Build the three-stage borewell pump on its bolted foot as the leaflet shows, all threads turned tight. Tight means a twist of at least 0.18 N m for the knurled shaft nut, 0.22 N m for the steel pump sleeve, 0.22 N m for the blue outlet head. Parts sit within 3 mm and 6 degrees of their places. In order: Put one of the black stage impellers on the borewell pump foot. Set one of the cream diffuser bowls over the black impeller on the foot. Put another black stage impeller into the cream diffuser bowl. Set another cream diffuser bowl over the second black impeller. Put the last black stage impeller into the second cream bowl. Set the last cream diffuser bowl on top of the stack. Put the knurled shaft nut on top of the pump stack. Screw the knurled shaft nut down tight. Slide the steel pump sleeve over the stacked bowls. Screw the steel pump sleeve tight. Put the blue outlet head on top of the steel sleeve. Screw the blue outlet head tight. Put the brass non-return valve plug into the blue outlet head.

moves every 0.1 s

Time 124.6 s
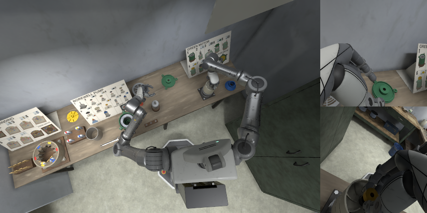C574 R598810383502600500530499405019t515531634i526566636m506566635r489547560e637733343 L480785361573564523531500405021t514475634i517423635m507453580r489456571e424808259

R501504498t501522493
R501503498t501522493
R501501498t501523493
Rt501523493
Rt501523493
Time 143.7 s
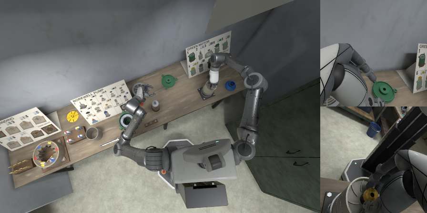C574 R598812383501600500484500401019t515531634i526566635m507566635r489544565e632723344 L480785361573564523531500405021t514475634i517423635m507453580r489456571e424808259

R502500498501558501500t502523493r500501497
R502499498501558501500t502523493i498491497r500501497
R502499498501558501500t502523493r500501497e547495477
R502499498501557502500t502523493r500501498
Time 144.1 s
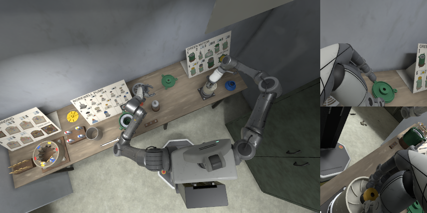C574 R598812383502600500417502444019t515531634i526566635m507567635r489545562e650722336 L480785361573564523531500405021t514475634i517423635m507453580r489456571e424808259

R502499498501558502500t502523493r500501498
R502499498501558502500t502522493r500501499e537484471
R502499497501557501500t502522493m499487495r500501499
R501499497501557501500t501522493
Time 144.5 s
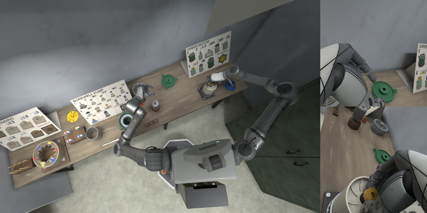C574 R598812383501600500403501523019t515532634i526567635m507567636r489546560e665715324 L480785361573564523531500405021t514475634i517423635m507453580r489456571e424808259

R500499497501558501500t501521493
R499500497501558501500t501522493
R498499498501557501500t501522493m500487494e470462510
R499498499501557500500t501522493e469474513
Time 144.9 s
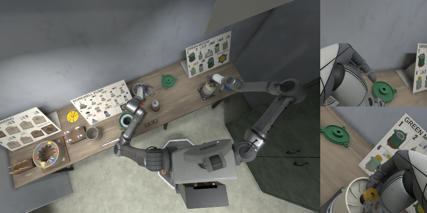C574 R597812384498600500451499587019t515531634i526566635m507566635r489546560e661701323 L481785361573564523531500405021t514475634i517423635m507453580r489456571e424808259

R500499499501557499500t501522493e478494514
R501499498500557498500t501523493e485514516
R501499498500558498500t501523492e488529519
R501500497500557498500t501523492e478527523
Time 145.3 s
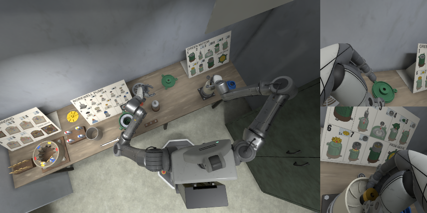C574 R598812384499600500531500595019t515531634i526566635m507566635r489546560e655705328 L480785361573564523531500405021t514475634i517423635m507453580r489456571e424808259

R500499498500557499500t501523493
R500499498500557498500t501523493e455508526
R500499498500556498500t501523493
R500499498500546498500t501523493e464507517
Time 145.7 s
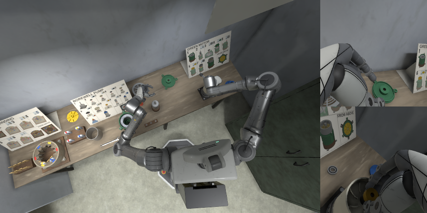C574 R598812383499600501590500544019t515531634i526566635m507566635r489546560e641710338 L480785361573564523531500405021t514475634i517423635m507453580r489456571e424808259

R500499498500533499500t501523493
R500499498500518499500t501523493
R500499498500507499500t501523493
Rt501523493
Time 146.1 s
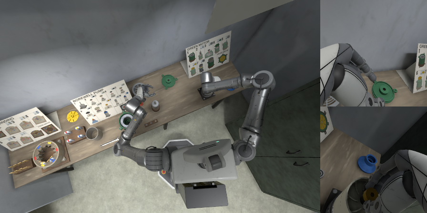C574 R598812383500600501597499522019t515531634i526566635m507566635r489546560e636711340 L480785361573564523531500405021t514475634i517423635m507453580r489456571e424808259

Rt501523493
Rt501517495i499493498m499490496
Rt500506499i500497500m500496499
Rt500499500i499500500m501500500
R501499499500499500500i499500500m500500499
Rt500499499i499501499m500500499
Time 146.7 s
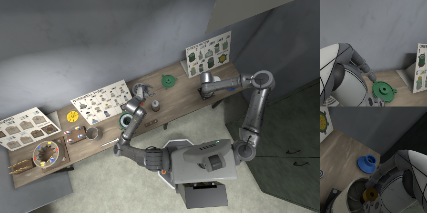C574 R598812383501600501597499523022t515529634i526568636m508568636r489546560e635711341 L480785361573564523531500405021t514475634i517423635m507453580r489456571e424808259

Rt500499500m500501500
R500499499500498500500t500497500i500503500m500503500
R500499499500488500500t499494500i500508500m500508500r500499503
R501499499500476500500t499496500i500509500m499509500r500498506
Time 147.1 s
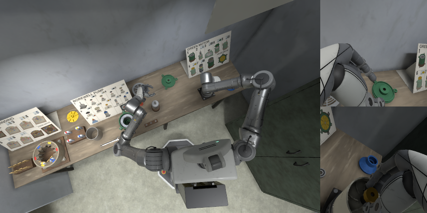C574 R598812383501600501595499530028t515526634i526571635m507571635r489546561e636711340 L480785361573564523531500405021t514475634i517423635m507453580r489456571e424808259

R501499498500461500500t500499500i500505500m499505500r500497507e524493489
R501499498500450501500i500501500m500501500r500498507
R501499498500444501500r500499505e540496479
R501500498500443501500i500499500m500499500e549505474
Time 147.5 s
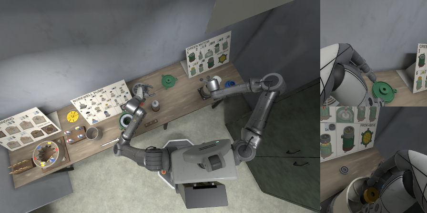C574 R597812383501600500558499581035t514525634i526576635m507576635r489543569e648708334 L480785361573564523531500405021t514475634i517423635m507453580r489456571e424808259

R501499498500442501500r500500502
R502499498500442501500
R502499498500442501500e539507471
R502499498500442501500
